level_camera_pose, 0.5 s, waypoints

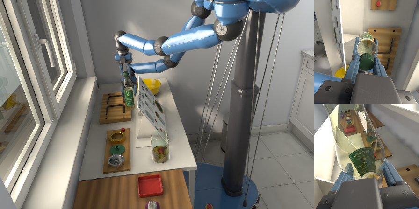R -228 744 1432, -2 40 -92, -100 1 3, 71. L -230 599 1442, 1 100 0, -100 1 6, 35. Base. Camera 925, -3 50 86, 100 6 0
R443686608498540408400501503071 L443650611501600500400501506035 B500500500

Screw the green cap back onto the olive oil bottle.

R443686608498540408400501503065 L443650611501600500452500588026
